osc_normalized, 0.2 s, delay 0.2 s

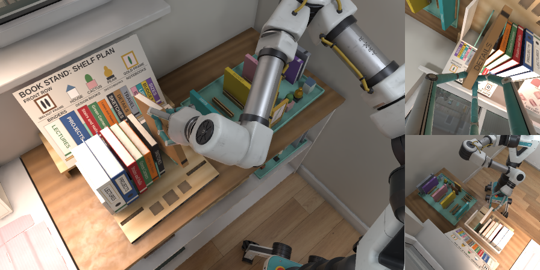R 607 -169 368, 67 -40 -62, 52 85 1, 13, tips 0 -20 198, 4 9 196, -3 9 195. Base. Camera 350 214 1007, 18 -49 -85, -94 -34 0

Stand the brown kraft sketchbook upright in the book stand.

[0.019, 0.024, -0.213, 0.000, 0.000, 0.000, 0.59, 0.000, 0.000, 0.000, 0.000, 0.000, 0.000, 0.000, 0.000, 0.000, 0.000, 0.000, 0.000]
